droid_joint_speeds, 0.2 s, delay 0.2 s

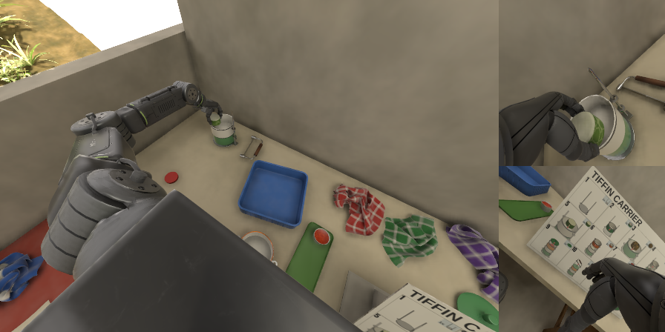R joints 27 117 -133 133 -88 -46 150, 59 -399 918, 0 0 -100, 100 0 0, 81, tips 13 -10 103, 18 89 104, 3 90 105, -11 90 102, -24 88 86. L joints 31 71 -36 73 81 -46 -9, 531 533 963, 0 -1 -100, -100 2 0, 44, tips 13 -9 105, 20 -65 105, 5 -67 105, -9 -35 50, -18 -34 45. Torso joints 816. Base. Head 35 55. Camera 110 42 1475, 47 33 -82, 57 -82 0

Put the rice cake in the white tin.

[0.00, 0.00, 0.00, 0.00, 0.00, 0.00, 0.00, 0.00, 0.000, 0.000, 0.000, 0.000, 0.000, 0.000, 0.000, 0.000, 0.000, 0.000, 0.000, 0.000, 0.000, 0.000, 0.000, 0.07, -0.08, 0.00, -0.10, -0.04, -0.03, -0.04, 0.64, 0.000, 0.000, 0.000, 0.000, 0.000, 0.000, 0.000, 0.000, 0.000, 0.000, 0.000, 0.000, 0.000, 0.000, 0.000, 0.000, 0.000, 0.000, 0.00, 0.00, 0.00]
